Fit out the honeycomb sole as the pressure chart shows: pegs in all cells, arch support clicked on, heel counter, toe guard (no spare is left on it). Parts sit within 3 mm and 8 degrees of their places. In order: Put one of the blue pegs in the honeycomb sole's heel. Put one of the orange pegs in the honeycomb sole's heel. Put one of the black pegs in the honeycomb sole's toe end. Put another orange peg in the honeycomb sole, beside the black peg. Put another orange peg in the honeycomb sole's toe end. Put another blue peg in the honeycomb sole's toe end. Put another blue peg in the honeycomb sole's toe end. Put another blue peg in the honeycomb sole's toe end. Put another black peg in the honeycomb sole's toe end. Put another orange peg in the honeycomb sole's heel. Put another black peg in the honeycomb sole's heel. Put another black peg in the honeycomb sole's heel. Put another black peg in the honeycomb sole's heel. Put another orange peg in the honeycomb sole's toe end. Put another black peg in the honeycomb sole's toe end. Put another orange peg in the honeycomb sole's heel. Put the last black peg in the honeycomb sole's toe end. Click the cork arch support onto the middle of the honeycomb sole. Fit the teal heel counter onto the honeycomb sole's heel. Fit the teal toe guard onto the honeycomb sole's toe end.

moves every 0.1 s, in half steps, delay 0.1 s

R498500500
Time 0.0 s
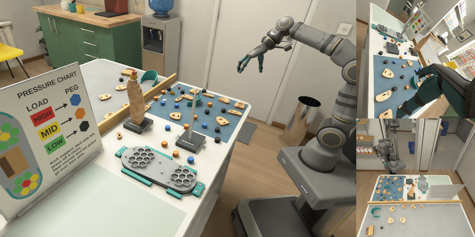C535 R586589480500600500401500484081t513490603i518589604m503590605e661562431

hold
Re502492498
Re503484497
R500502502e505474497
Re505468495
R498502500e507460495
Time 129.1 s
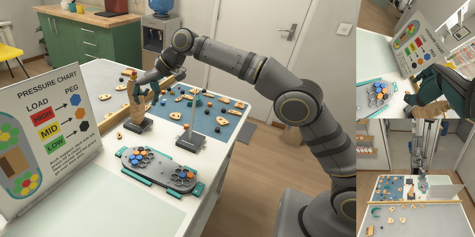C535 R481587397498600500400498500021t513516604i513563606m506536562e572557357

hold
hold
hold
B500499496
B501497485
B502493470
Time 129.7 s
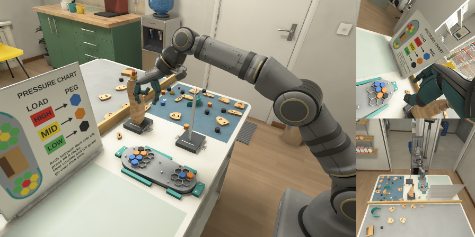C535 R482586398498600500400498501021t513516604i513563606m506536562e572557358

B503490455
B504487442
B504485433
B504484429
B504485430
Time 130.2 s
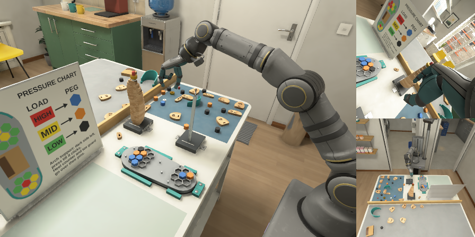C535 R501586432498600501402498521021t513516604i513563606m506536562e581557373

B504486435
B504487443
B503490454
B502493469
B501497486
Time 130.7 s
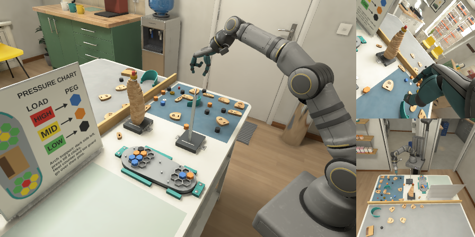C535 R529586462498600501409498541021t513516604i513563606m506536562e595557389

hold
hold
hold
hold
R507514506
R514532511
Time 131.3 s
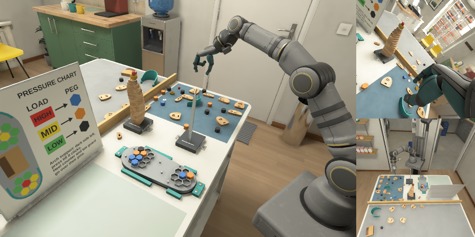C535 R530586464498600501409498542021t513516604i513563606m506536562e597557390

R528560521
R539584529500498500500
R547602535
R549614538498496498500
R551620538
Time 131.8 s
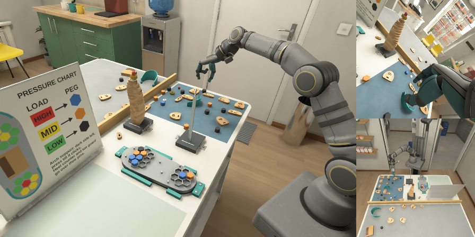C535 R535598467498600501409498541021t513516604i513563606m506536562e599556391

R547622535
R541620530
R532616523500498500500
R521602515
R516586512500498498500
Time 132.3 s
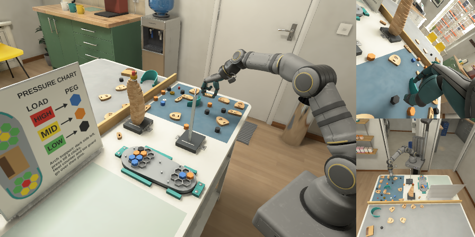C535 R543621474499600500408499539021t513516604i513563606m506536562e602561397

R509566506
R505548503
R502528500
hold
hold
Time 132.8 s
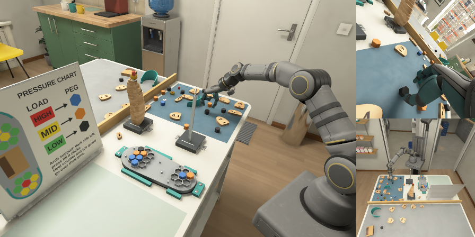C535 R546634475500600500408500539021t513516604i513563606m506536562e603565400

hold
hold
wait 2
R499512504500504502500
R499526506500506502500
R499534504
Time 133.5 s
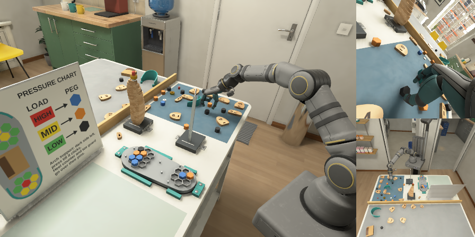C535 R545635475500600500408500539021t513516604i513563606m506536562e603565400

R500534502500504500500t500502501i500497500
R500528500t500508501i500491500
R500520500t500504500i500495500
Rt500506499i501493499m500500499
R500504500i500497500m499500500
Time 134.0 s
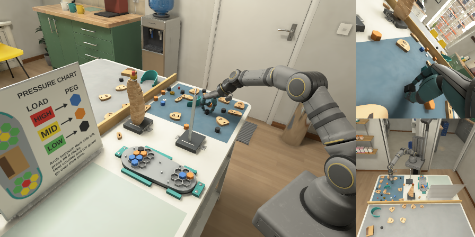C535 R545641476500600500409500541013t513521605i513556606m506536562e602567402

R500502500t500504500i500496500
Rt499500500i500499500
Rt500504499i501495498m500500499
Rt500508498i501491497m501500497
Rt501510497i501491497
Rt501511497i501491497m500500497
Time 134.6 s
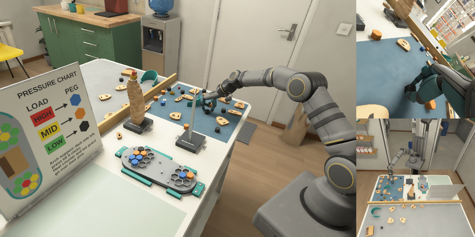C535 R545642476500600500409500542009t513523604i513553605m505536560e602567402

Rm500500497
Rt501510498
R500496500m500500497
R500480500
R500458500
R495424497i501490497m500500498
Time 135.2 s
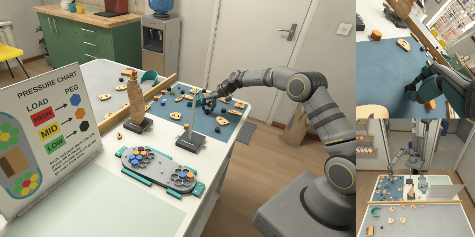C535 R545641476500600500409500542008t513524604i513553605m505536556e602567402

R490394492500502500500
R474378480500506500500
R458374466500510500500m500501499
R437384451498514500500
R423394442498518500500
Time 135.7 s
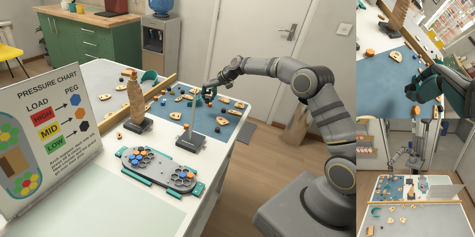C535 R542623473500600500410500544008t513524604i513553605m506537554e601560396

R414402434500520500500
R409408430500522500500
R407410428500522500500
R406412428500522500500
R406414426500520500500
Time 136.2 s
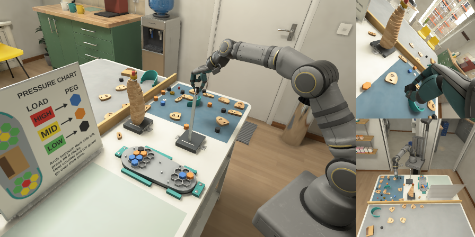C535 R525603461500600500416500555009t513524604i513553605m506537553e594554386

R405420421500520500500
R407440414500522500500
R409466402500522500500
R417504393500522500500
R428534390502520500500
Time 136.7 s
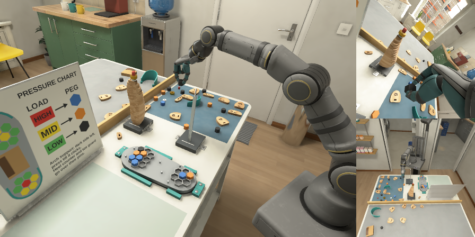C535 R507590445500600500425500566009t513524604i513553605m506537553e585555378

R439560390502520500500
R446574392500520500500
R450580393500522502500e471502426
R452584393500522500500e467510429
R453586391500522500500e464520431
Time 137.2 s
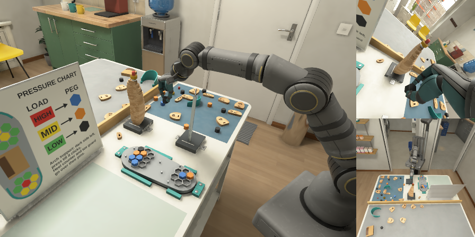C535 R494600424500600500435500576009t513524604i513553605m506537553e580553364

R452586393500520500500e461526436
R456590402500518500500e462534442
R460592413500514500500
R470590434
R480582452500506500500
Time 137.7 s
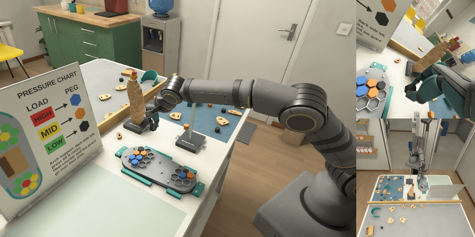C535 R485618404500600500446500584009t513524604i513553605m506537553e572558352

R490566473
R495550487
R499532494500500502500
hold
hold
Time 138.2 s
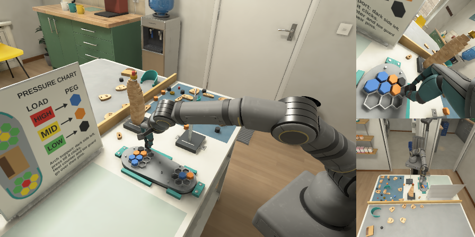C535 R482630398500600500448500585009t513524604i513553605m506537553e569563349

hold
hold
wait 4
Rt500510497i502491498
hold
hold
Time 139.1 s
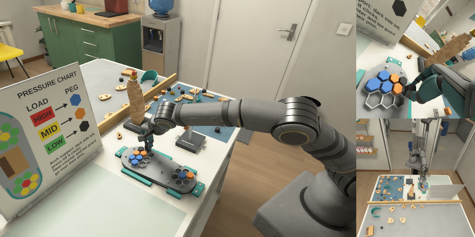C535 R482631398499600500448500585009t513524604i513553605m506537553e569563348

hold
R502498502
R501498504
hold
hold
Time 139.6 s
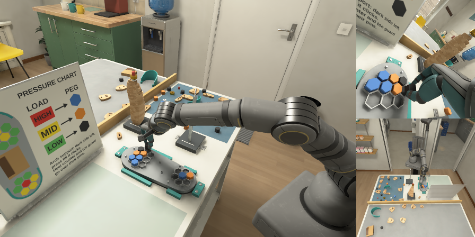C535 R482631398499600500448500585008t512525604i514554605m506537553e569563348

hold
R502506500500504500500
R502512500500508500500
R500516500
R500514502
R502512502
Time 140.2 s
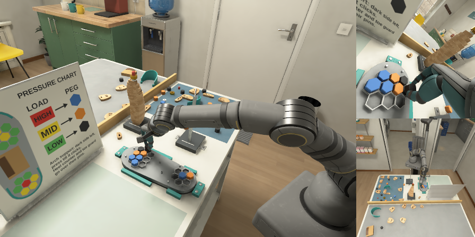C535 R482633398500600500451500587008t512525604i514554605m506537553e568565348

R502510502
R502510502
R502508500
R502510502t502509498
R502512502
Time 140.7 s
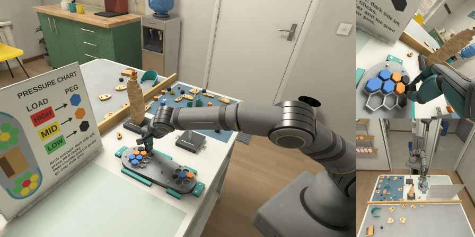C535 R482634398499600500451500587008t512524604i514553605m506537553e567565348

hold
hold
hold
R503504505
R503500505
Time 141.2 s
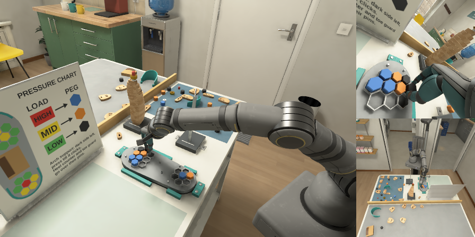C535 R482635398499600500451499587009t513523604i514553605m506537553e567566348

R501498504
hold
R500500502
R502502500t502511497
hold
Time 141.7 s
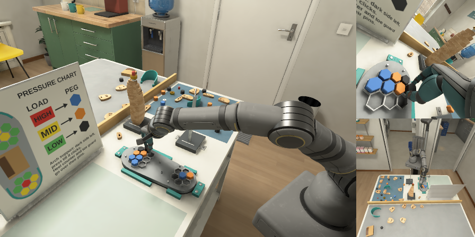C535 R482635398499600500451500587009t513523604i514553605m506537553e567566348

R504502501
R503504503
R501508504
hold
hold
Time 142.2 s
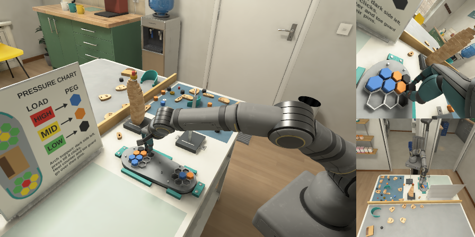C535 R482636398500600500451500587009t514524604i514553605m506537553e567566348

R500502502
hold
hold
hold
Rt501508498i500494498
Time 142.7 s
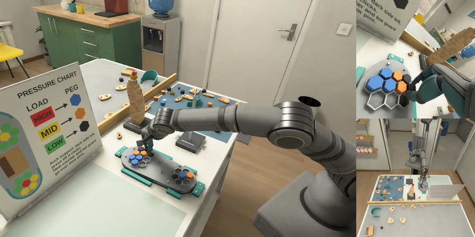C535 R482636398500600500451500587009t514524604i514553605m506537553e567566348

Rt500503499i500498499
Rt500499500i500501500
Rt500499500
Rt500498500i500502500
Rt500498500i500503500
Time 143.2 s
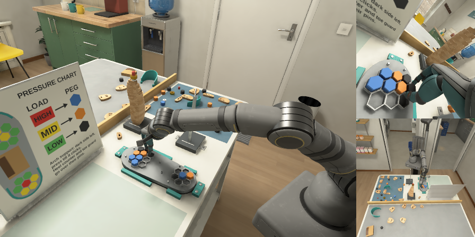C535 R482636398500600500451500587012t513521604i514554605m506537553e567566348

Rt500495500i500507500m500500501
Rt500495500i500507500m500499505
Rm500499506
Ri499503500m500499506
Ri499501500m500500505
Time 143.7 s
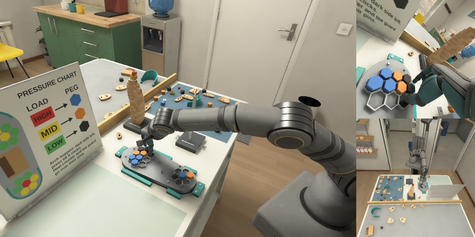C535 R482636398500600500451500587020t513516604i514562605m506536558e567566348

hold
hold
hold
R502496502
R502482502t499500500
R503464505
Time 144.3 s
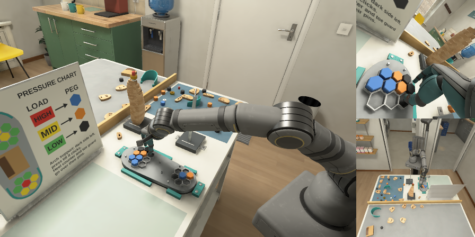C535 R482636398500600500451500587021t513516604i513562605m506536562e567566348

R506432510500498500500
R511406517500496500500
R515384526500490500500
R519374533500486500500
R522370538500482500500
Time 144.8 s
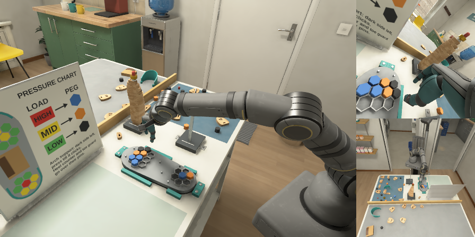C535 R483621400499600500448500586021t512516604i513562605m506536562e570561350

R523372542500482500500
R525376543500482498500
R523384542500482498500
R520398537500486500500
R517416533500490500500
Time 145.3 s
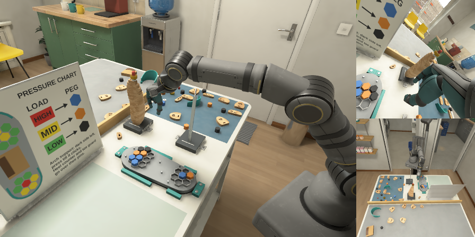C535 R487597408500600500439500579021t512516604i513562605m506536562e577554356

R513436523
R511454517
R508472510
hold
hold
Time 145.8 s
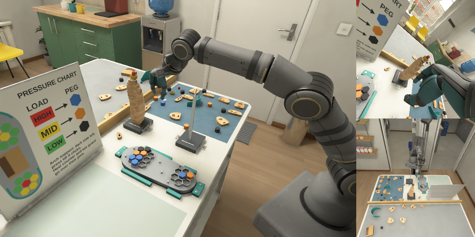C535 R489587412500600500436500577021t512516604i513562605m506536562e578554360

hold
hold
B500499499
B503493493
R502498502 B509481481
B515467469
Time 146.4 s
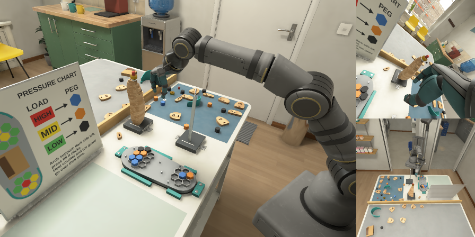C535 R490586413500600501437500577021t512516604i513562605m506536562e579553361

B519455459
B521448452
B522446449
B521448451
B519454456
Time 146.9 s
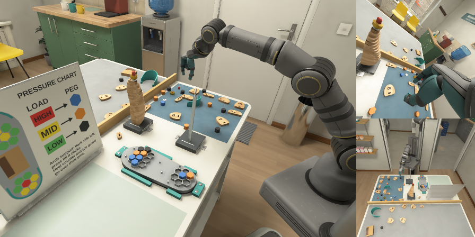C535 R518586456500600500449500586021t512516604i513562605m506536562e597553390

B515464466
B510477478
hold
hold
hold
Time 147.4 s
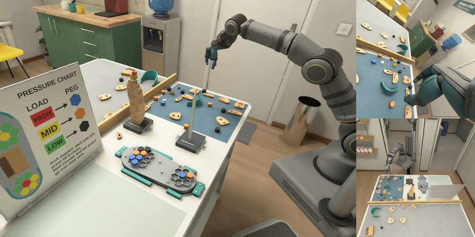C535 R541586483500600500459500591021t512516604i513562605m506536562e612554409

hold
hold
hold
R502502502
R507518506
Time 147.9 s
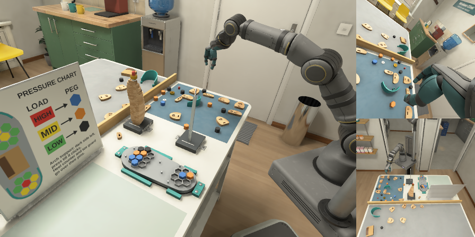C535 R540586482500600500459500591021t512516604i513562605m506536562e612554409

R513542513
R523576524500498500500
R532606532500496500500
R538628539500494500500
R540638542500494500500
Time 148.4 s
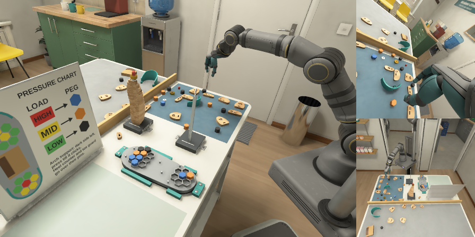C535 R543598485500600500457500591021t512516604i513562605m506536562e613552408

R538642539500494502500
R537640537
R530628529500496500500
R522608521
R515584514500498500500
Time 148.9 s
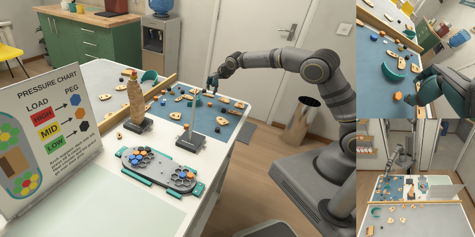C535 R549625492500600500454500589021t512516604i513562605m506536562e613555412

R509560506
R505536503
hold
hold
hold
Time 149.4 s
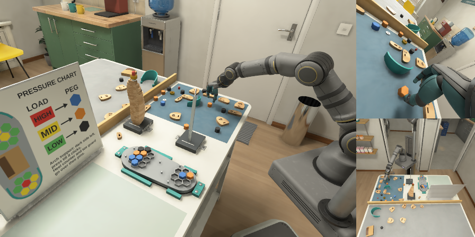C535 R551635493500600500454500589021t512516604i513562605m506536562e611558415

hold
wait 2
R500512498500496500500
R499524496500494500500
R499532496
R498532498t500503500i500498500
